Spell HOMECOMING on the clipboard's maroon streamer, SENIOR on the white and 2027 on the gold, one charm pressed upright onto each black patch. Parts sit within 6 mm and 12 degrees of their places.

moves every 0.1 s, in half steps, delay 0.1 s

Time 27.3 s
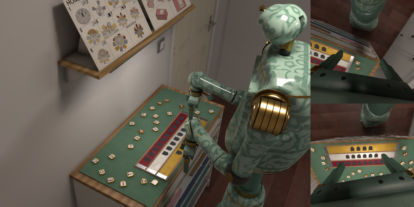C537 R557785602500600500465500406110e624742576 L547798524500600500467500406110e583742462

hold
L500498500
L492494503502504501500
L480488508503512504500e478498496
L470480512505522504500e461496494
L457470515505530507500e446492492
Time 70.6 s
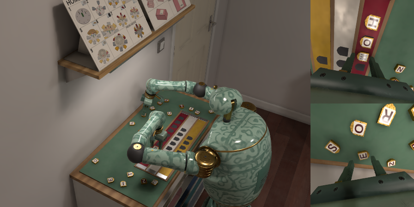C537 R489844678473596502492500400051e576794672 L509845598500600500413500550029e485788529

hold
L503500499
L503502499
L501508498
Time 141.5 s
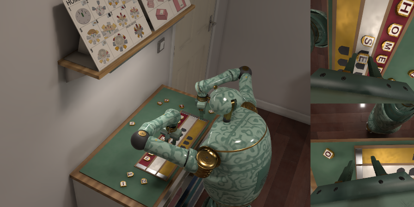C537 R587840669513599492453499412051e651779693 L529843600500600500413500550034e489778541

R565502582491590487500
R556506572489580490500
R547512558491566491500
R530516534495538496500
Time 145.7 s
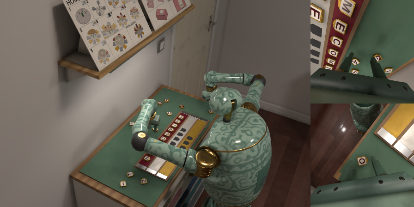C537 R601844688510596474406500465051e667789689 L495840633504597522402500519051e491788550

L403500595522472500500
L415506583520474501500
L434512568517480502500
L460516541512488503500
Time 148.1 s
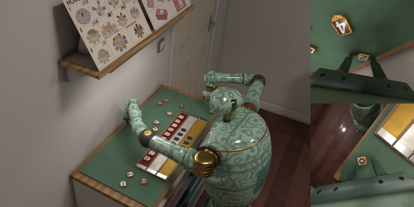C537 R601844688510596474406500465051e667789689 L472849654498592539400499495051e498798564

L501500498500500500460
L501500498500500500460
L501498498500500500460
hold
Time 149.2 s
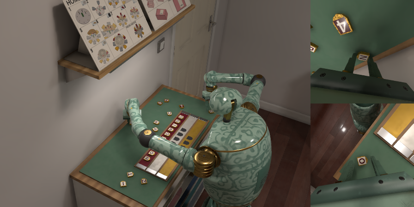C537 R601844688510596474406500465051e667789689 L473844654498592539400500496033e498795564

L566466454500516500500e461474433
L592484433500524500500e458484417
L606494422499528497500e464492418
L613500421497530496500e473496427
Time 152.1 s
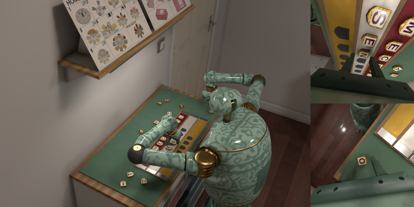C537 R601844688510596474406500465051e667789689 L536844611520592534414500550043e485793532

R449480440505450503500 L447474439491448505500
R426482413506430505500 L424478414488430503500
R417492405508420506500 L414492403486420502500
R415500401507416508500 L411500399484414501500
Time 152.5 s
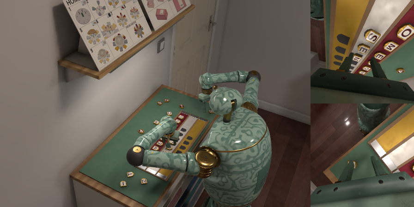C537 R590841675516597483426500433051e649779694 L524841598505594533401500515050e485784515

R414500398504414511500 L412500397483414498500
R412500397501414512500 L410500397484414497500
R412500397501414512500 L410500397485414495500
R411498399499416511500 L410500397486414493500
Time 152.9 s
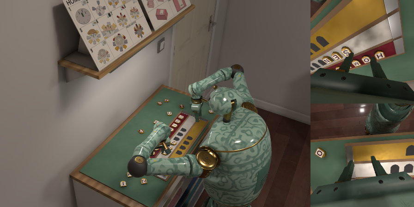C537 R572841654516599497478500402051e620773693 L506841578490597521411500455050e490781495

R411498399498416513500 L409500398487412489500
R414500398497416512500e380522458 L411500399488414488500
R413500400494416513500 L412498397491414487500
R411500399492414512500 L410498397493414488500
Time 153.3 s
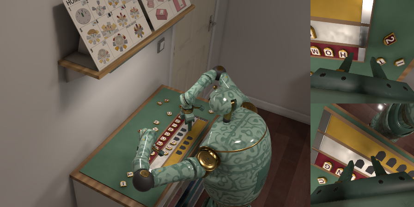C537 R554841633509600503538500408051e594776683 L487841557490599506453501412050e497784479

R415500401493416510500 L413502400494416486500
R425500412494426508500 L423508412495426487500
R440500431493442505500 L438514430498440490500
R464504460496466505500 L465516458500464496500
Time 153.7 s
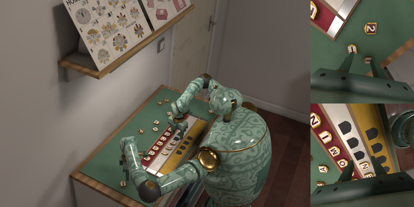C537 R537841614502600502581499442051e577782671 L470842537499600500507500400050e502788472

R486508487 L488512483
L501506498
R501502503
hold
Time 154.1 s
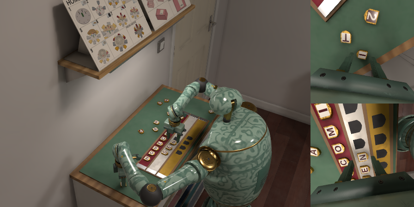C537 R534842611500600500587500450051e575784670 L467844534500600500518500402050e503788471

hold
R505512498500502500500
R509526495
R508528497500502500500
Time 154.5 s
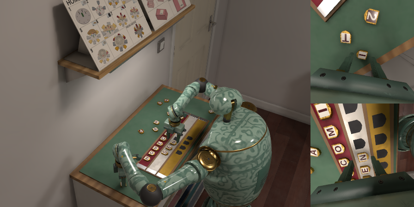C537 R535844611500600500586500449051e575786670 L467844534500600500518500402050e503788471

R504522497
hold
hold
hold
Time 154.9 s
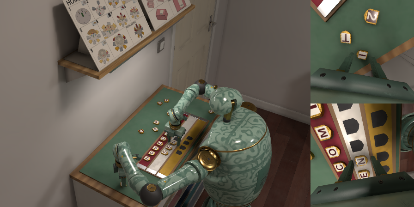C537 R535848610500600500586500449051e575788670 L467844534500600500518500402050e503788471

R502500501499500502460
R502500501499500502460
R500498500500500500463
hold
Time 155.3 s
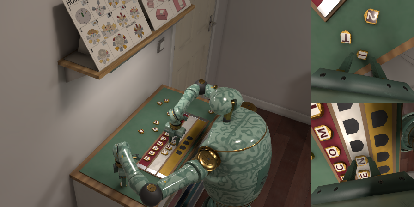C537 R535848610500600500586500449034e575788670 L467844534500600500518500402050e503788471

hold
R502500501
hold
hold
hold
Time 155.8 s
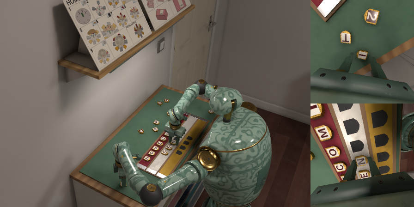C537 R535848610500600500586500449034e575788670 L467844534500600500518500402050e503788471

R501476498
R501456498e501478498
R496462498e501480498 L501498498
R492484498
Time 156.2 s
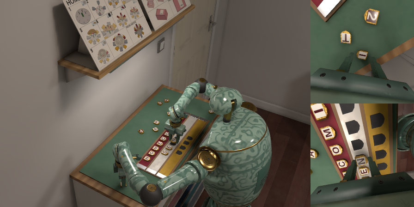C537 R535842610500600500586500449034e575785670 L467844534500600500518500402050e503789471

R494500499
R498508499
hold
hold
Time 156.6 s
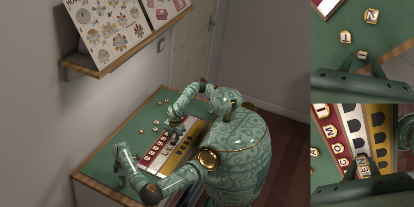C537 R534843610500600500586500449034e575785669 L467844534500600500518500402050e503789471

hold
R501516498
R502530496
R502528496
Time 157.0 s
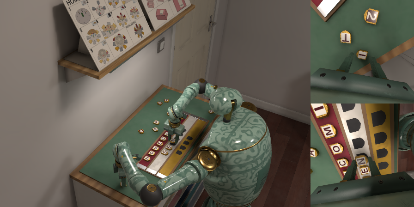C537 R534846610500600500586500449034e575787669 L467844534500600500518500402050e503789471

R503516499500500500510
R503506499500500500509
hold
R500500500
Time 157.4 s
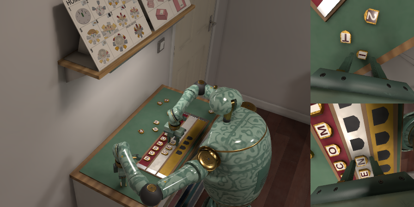C537 R534848610500600500586500449043e574789669 L467844534500600500518500402050e503789471

R500498500
R500488500
R503478499
R503482499
R500492500
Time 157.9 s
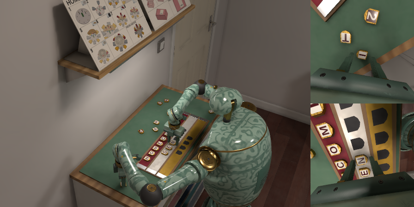C537 R534846610500600500586500449043e575787669 L467844534500600500518500402050e503789471

R500498500
hold
R503498499500500500466
hold
R500500500
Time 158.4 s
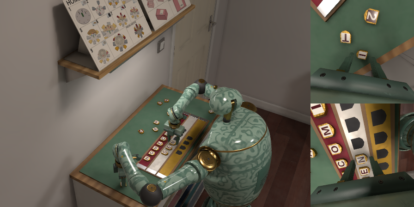C537 R534845610500600500586500449043e575786669 L467844534500600500518500402050e503789471

R500500500
hold
hold
hold
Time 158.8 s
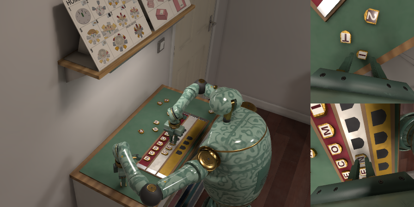C537 R534845610500600500586500449008e575787669 L467844534500600500518500402050e503789471

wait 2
R500504500
R500510500
R501512498
R503510499
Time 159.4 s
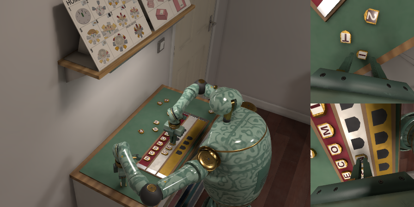C537 R534847610500600500586500449008e574787669 L467844534500600500518500402050e503789471

R503510499
hold
hold
L501512503
L501526503
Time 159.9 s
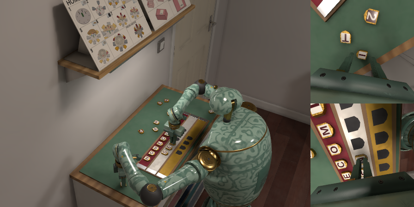C537 R534847610500600500586500449008e574787669 L467844534500600500518500402050e503789471

L501528503
L501522503
L502512501
hold
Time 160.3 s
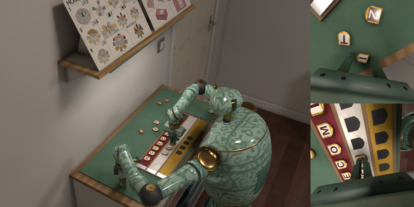C537 R534847610500600500586500449008e574787669 L468850534500600500518500402050e502790471

hold
L500498500500500500460
L500498500500500500460
L500498500500500500466
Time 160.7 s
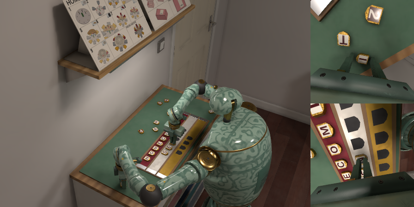C537 R534847610500600500586500449008e574787669 L468850534500600500518500402034e502790471

hold
hold
L500500500
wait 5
L499500502
hold
hold
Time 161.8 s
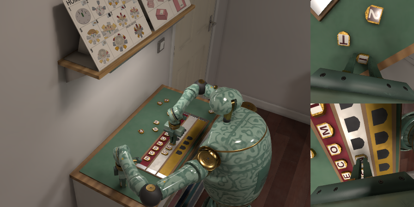C537 R534847610500600500586500449008e574787669 L467850534500600500518500402034e502790472

hold
R502492501 L500476500
R506476505500502500540 L505456504500502500500
R526464528503524499540 L526452528500520500500
